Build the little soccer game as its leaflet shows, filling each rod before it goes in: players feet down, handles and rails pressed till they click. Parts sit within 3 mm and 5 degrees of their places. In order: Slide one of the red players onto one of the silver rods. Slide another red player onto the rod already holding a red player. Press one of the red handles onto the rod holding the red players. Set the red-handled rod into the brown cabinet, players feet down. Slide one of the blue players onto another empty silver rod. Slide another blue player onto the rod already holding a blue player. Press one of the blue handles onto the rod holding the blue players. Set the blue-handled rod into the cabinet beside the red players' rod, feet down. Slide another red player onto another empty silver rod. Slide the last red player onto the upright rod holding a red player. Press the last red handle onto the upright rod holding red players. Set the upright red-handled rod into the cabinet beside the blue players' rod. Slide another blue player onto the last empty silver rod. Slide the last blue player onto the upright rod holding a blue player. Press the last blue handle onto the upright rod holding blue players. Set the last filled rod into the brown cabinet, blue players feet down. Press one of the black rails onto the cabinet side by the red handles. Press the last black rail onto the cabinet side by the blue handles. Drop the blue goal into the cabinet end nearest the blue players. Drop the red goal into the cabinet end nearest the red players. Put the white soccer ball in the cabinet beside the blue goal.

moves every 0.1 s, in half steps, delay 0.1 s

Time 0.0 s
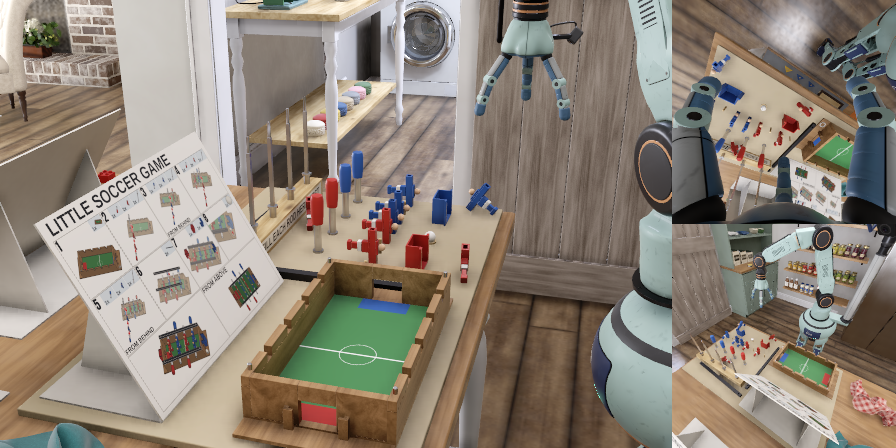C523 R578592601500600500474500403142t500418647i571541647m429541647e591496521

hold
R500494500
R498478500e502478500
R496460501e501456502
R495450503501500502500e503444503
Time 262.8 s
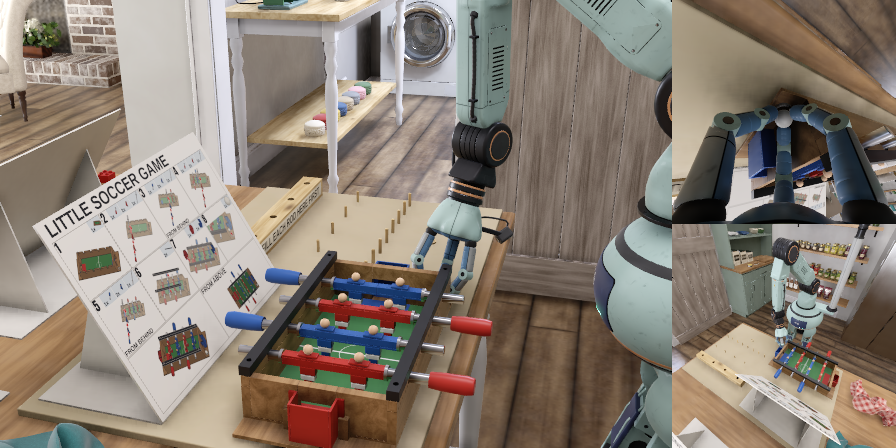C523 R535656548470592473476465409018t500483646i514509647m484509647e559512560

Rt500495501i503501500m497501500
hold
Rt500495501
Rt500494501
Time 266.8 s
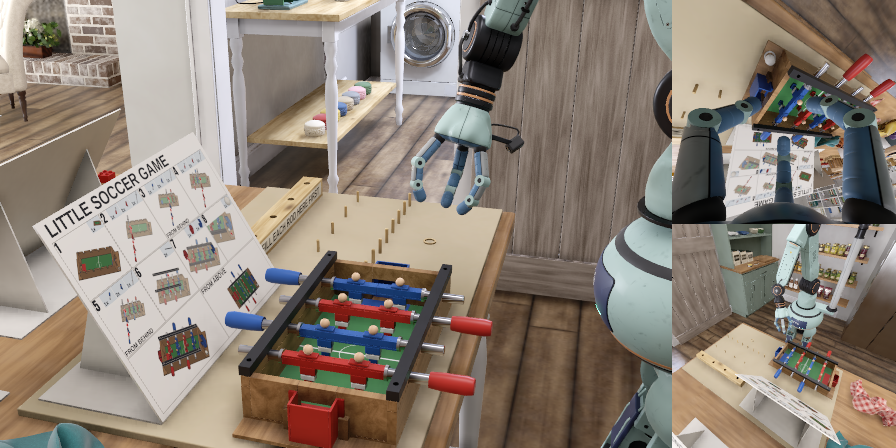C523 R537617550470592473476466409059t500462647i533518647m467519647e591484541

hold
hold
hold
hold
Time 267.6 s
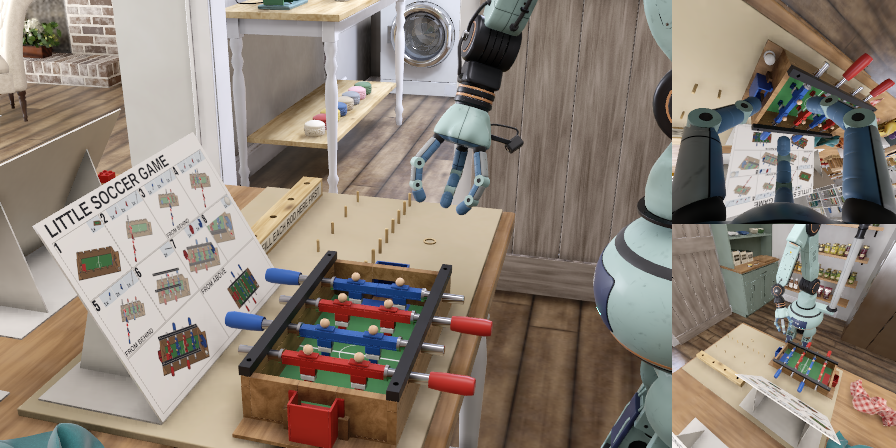C523 R537617550470591473476465409059t500462647i533518647m467519647e591484541

done
